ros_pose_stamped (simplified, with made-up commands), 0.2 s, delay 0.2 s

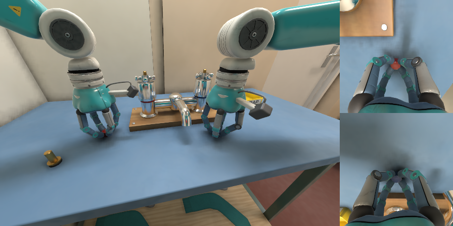R 379 -195 18, -1 -1 -100, 70 71 -1, 15, tips 0 -13 122, 13 0 122, 0 15 122, -15 0 123. L 440 105 18, 0 0 -100, -71 -70 0, 15, tips 0 13 122, 15 0 122, 0 -15 122, -13 0 122. Base. Camera 166 -18 214, 85 -17 -50, -20 -98 0
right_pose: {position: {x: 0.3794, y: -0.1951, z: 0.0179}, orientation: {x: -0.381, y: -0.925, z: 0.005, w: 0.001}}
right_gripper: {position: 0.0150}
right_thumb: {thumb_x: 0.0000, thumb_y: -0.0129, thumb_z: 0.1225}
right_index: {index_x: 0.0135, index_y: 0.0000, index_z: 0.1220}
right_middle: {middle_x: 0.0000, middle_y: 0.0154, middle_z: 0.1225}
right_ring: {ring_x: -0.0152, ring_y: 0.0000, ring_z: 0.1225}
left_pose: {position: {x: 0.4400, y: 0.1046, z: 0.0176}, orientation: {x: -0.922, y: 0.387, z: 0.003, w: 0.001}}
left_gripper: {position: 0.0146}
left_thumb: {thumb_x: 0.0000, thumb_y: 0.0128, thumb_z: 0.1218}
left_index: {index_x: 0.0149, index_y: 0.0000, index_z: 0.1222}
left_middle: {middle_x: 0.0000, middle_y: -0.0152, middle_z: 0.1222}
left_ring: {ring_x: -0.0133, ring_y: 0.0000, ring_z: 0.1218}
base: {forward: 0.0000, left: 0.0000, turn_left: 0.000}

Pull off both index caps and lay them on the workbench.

right_pose: {position: {x: 0.3792, y: -0.1950, z: 0.0151}, orientation: {x: -0.381, y: -0.925, z: 0.005, w: 0.001}}
right_gripper: {position: 0.0003}
right_thumb: {thumb_x: 0.0000, thumb_y: 0.0101, thumb_z: 0.1065}
right_index: {index_x: -0.0145, index_y: 0.0020, index_z: 0.1030}
right_middle: {middle_x: 0.0000, middle_y: -0.0175, middle_z: 0.0975}
right_ring: {ring_x: 0.0158, ring_y: 0.0020, ring_z: 0.0996}
left_pose: {position: {x: 0.4401, y: 0.1049, z: 0.0151}, orientation: {x: -0.922, y: 0.386, z: 0.002, w: 0.001}}
left_gripper: {position: 0.0000}
left_thumb: {thumb_x: 0.0000, thumb_y: -0.0132, thumb_z: 0.1027}
left_index: {index_x: -0.0231, index_y: -0.0010, index_z: 0.0882}
left_middle: {middle_x: 0.0010, middle_y: 0.0228, middle_z: 0.0882}
left_ring: {ring_x: 0.0227, ring_y: -0.0010, ring_z: 0.0898}
